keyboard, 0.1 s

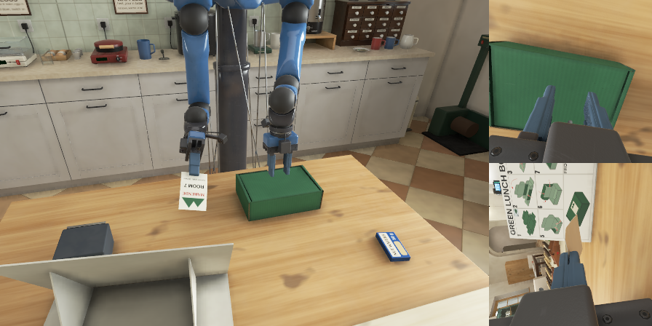R -140 505 765, 7 38 -92, -25 90 36, 0. L 117 531 823, 2 99 -10, -96 0 -26, 40. Base. Camera 683, 1 52 85, 100 -2 0

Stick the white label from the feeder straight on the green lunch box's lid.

R> d22 r2 w15 k1 q1 x1
